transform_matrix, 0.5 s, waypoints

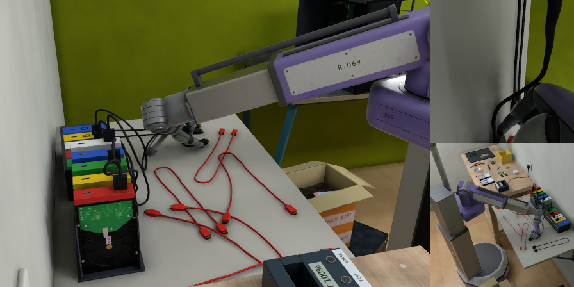R 294 -526 11, -75 19 -64, -21 -98 -4, 0, tips 14 35 122, 15 68 123, 7 32 70, -8 29 64, -17 31 56. Base. Camera 971 518 604, -52 -74 -43, -82 57 2
matrix: 0.630 -0.215 -0.746 0.294 -0.111 -0.976 0.187 -0.526 -0.769 -0.035 -0.639 0.011; gripper: 0.000; thumb: 0.014 0.035 0.122; index: 0.015 0.068 0.123; middle: 0.007 0.032 0.070; ring: -0.008 0.029 0.064; little: -0.017 0.031 0.056
base: 0.000 0.000 0.000

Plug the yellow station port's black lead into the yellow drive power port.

matrix: 0.632 -0.214 -0.745 0.294 -0.107 -0.976 0.191 -0.525 -0.768 -0.041 -0.640 0.010; gripper: 0.014; thumb: 0.015 0.023 0.121; index: 0.015 0.070 0.123; middle: 0.006 0.035 0.084; ring: -0.008 0.030 0.075; little: -0.017 0.032 0.070
